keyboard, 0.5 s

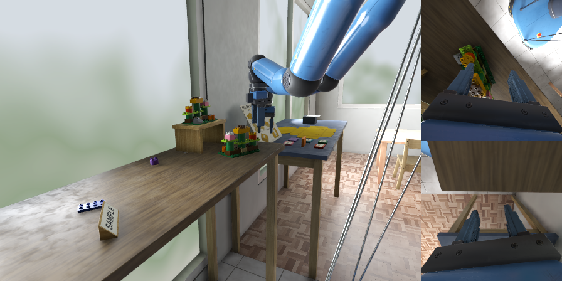R 270 236 1288, 0 100 0, -94 0 34, 50. L 186 151 1030, -1 100 0, 10 1 -100, 70. Base. Camera 1198, -1 21 98, 100 4 0

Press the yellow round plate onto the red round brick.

L> d16 f20 s89
